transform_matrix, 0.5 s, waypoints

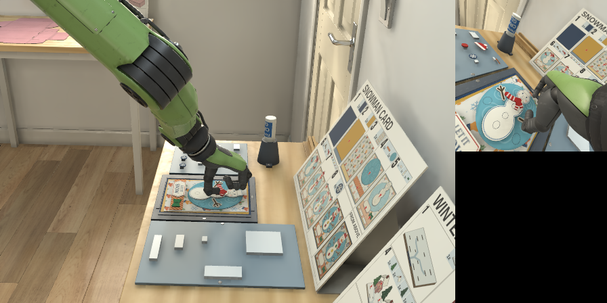R 228 -570 23, 2 -4 -100, 22 -97 4, 19, tips 17 23 107, 17 71 108, 6 43 74, -10 40 66. Base. Camera -787 -414 645, 88 -13 -45, -14 -99 2
matrix: 0.976 0.219 0.019 0.228 0.219 -0.975 -0.038 -0.570 0.010 0.041 -0.999 0.023; gripper: 0.019; thumb: 0.017 0.023 0.107; index: 0.017 0.071 0.108; middle: 0.006 0.043 0.074; ring: -0.010 0.040 0.066
base: 0.000 0.000 0.000

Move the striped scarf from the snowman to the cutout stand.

matrix: 0.976 0.217 0.017 0.229 0.218 -0.975 -0.036 -0.569 0.009 0.039 -0.999 0.023; thumb: 0.016 0.022 0.107; index: 0.016 0.071 0.108; middle: 0.007 0.043 0.074
base: -0.032 -0.001 0.072
